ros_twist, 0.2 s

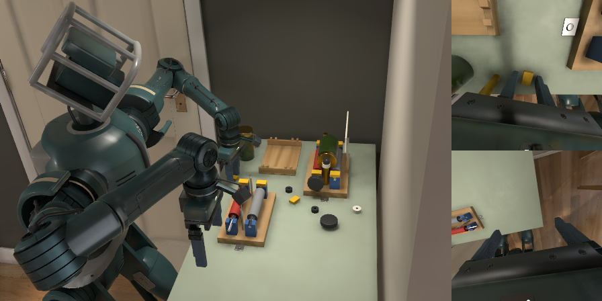R 363 -201 270, 0 -1 -100, 0 -100 1, 110. L 261 368 20, -1 0 -100, -22 -98 0, 36. Base. Camera 635 -919 957, -25 81 -53, 97 23 -9

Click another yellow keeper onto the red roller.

right_twist: {linear: {x: 0.000, y: 0.000, z: 0.000}, angular: {x: 0.00, y: 0.00, z: 0.00}}
right_gripper: {position: 0.110}
left_twist: {linear: {x: 0.001, y: -0.001, z: -0.009}, angular: {x: 0.00, y: 0.00, z: 0.00}}
left_gripper: {position: 0.036}
cmd_vel: {linear: {x: 0.000, y: 0.000}, angular: {z: 0.00}}
